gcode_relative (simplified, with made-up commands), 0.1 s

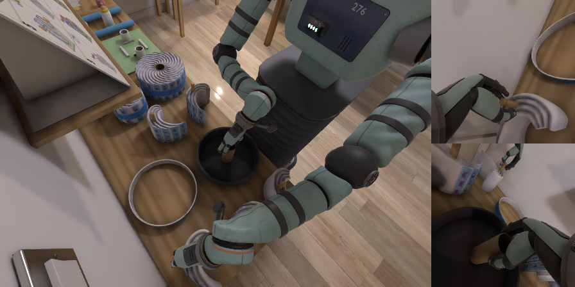R 387 3 815, 0 -3 -100, 100 0 0, 39, tips 13 12 105, 20 64 105, 5 64 105. L 685 187 856, -1 10 -99, -93 36 5, 26, tips 13 -20 105, 20 -59 105, 5 -58 105. Base. Camera 651 187 1424, -34 -33 -88, -78 63 6

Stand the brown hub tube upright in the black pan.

T1 G91 G1 X0.0 Y0.0 Z0.0 A0.0 B0.0 C0.0 S51.5
T1 M100 (thumb) 0.0 -4.5 0.0
T1 M100 (index) 0.0 5.0 0.0
T1 M100 (middle) 0.0 5.1 0.0
T2 G91 G1 X-0.2 Y-0.3 Z-3.0 A0.0 B0.0 C0.0 S18.5
T2 M100 (thumb) 0.0 -1.6 0.0
T2 M100 (index) 0.0 1.5 0.0
T2 M100 (middle) 0.0 1.5 0.0
